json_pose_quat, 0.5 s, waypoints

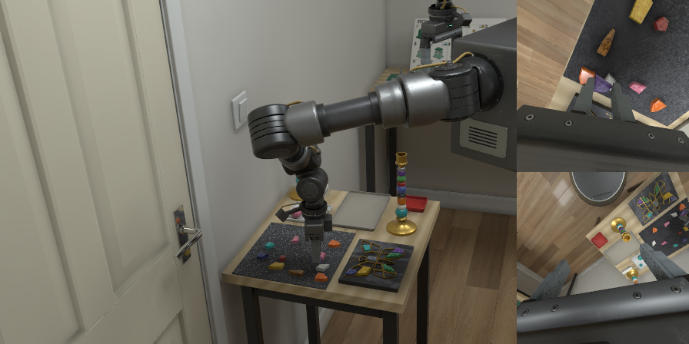R 316 -32 484, 0 0 -100, 0 100 0, 110. L 391 376 58, 0 0 -100, 71 -71 0, 26. Camera -698 1339 989, 73 -54 -42, -62 -78 -9
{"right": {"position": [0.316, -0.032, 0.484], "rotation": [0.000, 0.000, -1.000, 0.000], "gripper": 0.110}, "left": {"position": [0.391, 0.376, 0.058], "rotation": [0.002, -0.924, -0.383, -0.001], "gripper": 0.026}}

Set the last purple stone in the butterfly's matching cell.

{"right": {"position": [0.315, -0.031, 0.484], "rotation": [0.000, -0.002, -1.000, 0.000]}, "left": {"position": [0.299, 0.309, 0.058], "rotation": [0.000, -0.997, 0.078, 0.001], "gripper": 0.020}}
